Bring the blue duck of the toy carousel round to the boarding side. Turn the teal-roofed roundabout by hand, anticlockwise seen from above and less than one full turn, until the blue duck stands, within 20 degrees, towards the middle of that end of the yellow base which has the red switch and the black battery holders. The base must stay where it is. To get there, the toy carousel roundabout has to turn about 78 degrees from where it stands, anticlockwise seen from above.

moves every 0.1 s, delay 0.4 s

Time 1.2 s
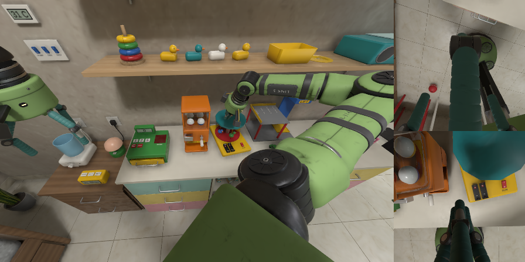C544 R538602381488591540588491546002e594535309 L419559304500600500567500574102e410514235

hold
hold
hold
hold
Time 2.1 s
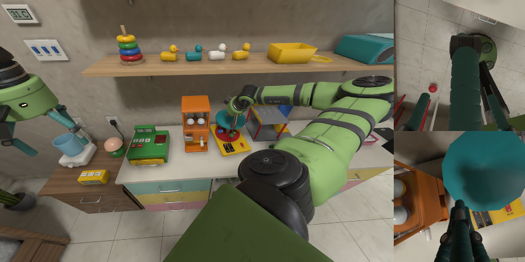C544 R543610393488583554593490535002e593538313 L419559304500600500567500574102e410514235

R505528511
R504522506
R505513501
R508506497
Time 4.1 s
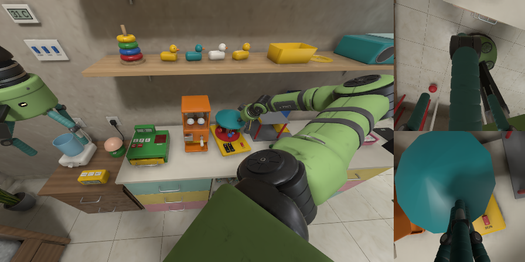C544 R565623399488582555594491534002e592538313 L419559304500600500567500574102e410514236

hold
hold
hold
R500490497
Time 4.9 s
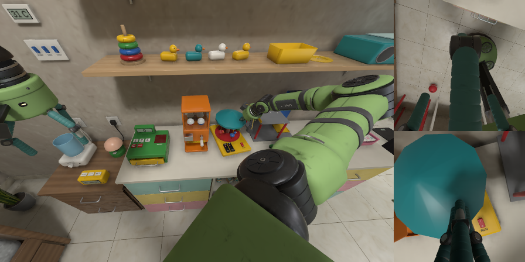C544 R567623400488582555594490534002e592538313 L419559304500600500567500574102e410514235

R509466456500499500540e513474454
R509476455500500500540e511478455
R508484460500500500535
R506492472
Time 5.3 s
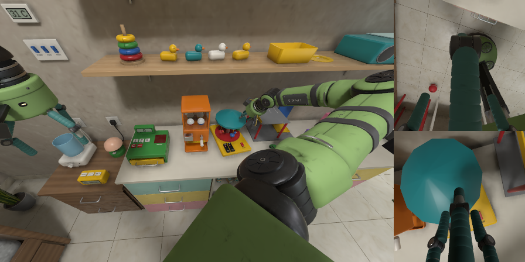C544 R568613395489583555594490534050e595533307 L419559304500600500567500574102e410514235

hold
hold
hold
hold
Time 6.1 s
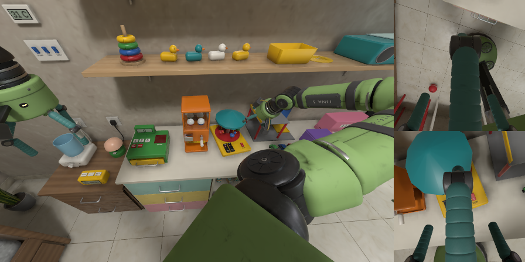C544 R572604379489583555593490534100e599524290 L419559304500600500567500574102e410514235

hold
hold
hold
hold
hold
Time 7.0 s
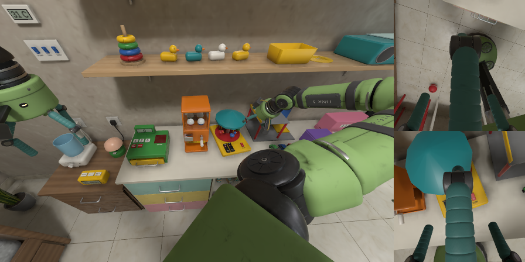C544 R572604379489583555593490534100e598524290 L419559304500600500567500574102e410514235

done
